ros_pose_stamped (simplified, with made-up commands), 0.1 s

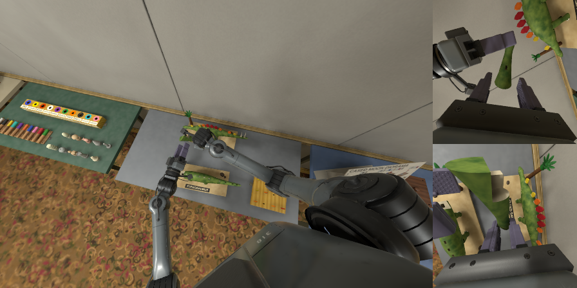R 510 -125 252, 35 -4 -94, 64 -72 27, 22. L 513 -33 301, 66 -75 -4, 48 46 -75, 55. Base. Camera 206 -31 996, 30 -20 -93, -56 -83 0
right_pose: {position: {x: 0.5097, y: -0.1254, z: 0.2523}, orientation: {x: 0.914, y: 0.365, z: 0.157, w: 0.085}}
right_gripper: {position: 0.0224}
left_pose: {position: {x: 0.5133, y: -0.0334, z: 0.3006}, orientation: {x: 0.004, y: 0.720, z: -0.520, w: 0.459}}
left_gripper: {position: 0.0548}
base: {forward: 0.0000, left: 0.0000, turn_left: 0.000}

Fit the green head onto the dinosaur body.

right_pose: {position: {x: 0.5099, y: -0.1253, z: 0.2527}, orientation: {x: 0.914, y: 0.365, z: 0.157, w: 0.085}}
right_gripper: {position: 0.0000}
left_pose: {position: {x: 0.5269, y: -0.0486, z: 0.2996}, orientation: {x: 0.003, y: 0.720, z: -0.520, w: 0.459}}
